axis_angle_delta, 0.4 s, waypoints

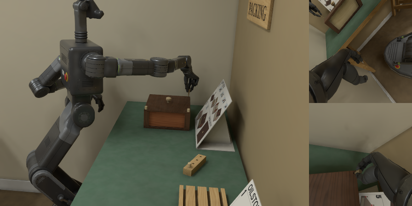R 666 23 158, -3 -1 -100, 88 47 -3, 7, tips 15 34 124, 23 55 125, 6 58 125, -10 43 56, -22 42 51. L 145 337 -17, 0 0 -100, -71 71 0, 51, tips 15 -14 125, 24 -79 126, 6 -80 126, -10 -41 66, -22 -39 59. Base. Camera -396 -1779 766, 40 86 -32, 91 -41 3

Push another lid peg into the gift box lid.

right position: 0.1 0.1 -0.4; rotation: 0.93 0.37 0.03 0.6; gripper: 0.0; thumb: 0.2 1.2 -0.4; index: -0.1 -0.6 -0.2; middle: 0.0 -0.8 -0.4; ring: 0.0 -0.1 0.1; little: 0.1 0.0 0.0
left position: 0.0 0.1 0.0; gripper: 5.1; thumb: 0.0 0.0 0.0; index: 0.0 -0.1 0.0; middle: 0.0 0.0 0.0; ring: 0.0 0.0 -0.1; little: 0.0 -0.1 0.0
